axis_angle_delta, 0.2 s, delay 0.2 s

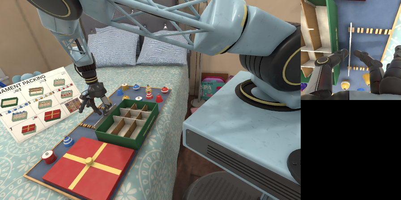R 727 203 82, -8 5 -100, 91 40 -5, 14, tips 0 -20 176, 30 124 157, 0 17 178, -30 124 157. Base. Camera 9 462 570, 64 -55 -54, -70 -70 -12

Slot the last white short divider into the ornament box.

position: 0.0 0.0 -2.0; rotation: 0.68 -0.63 0.37 0.2; gripper: 1.3; thumb: 0.0 0.0 0.0; index: 0.0 0.0 0.0; middle: 0.0 0.0 0.0; ring: 0.0 0.0 0.0
base: 0.0 0.0 0.0
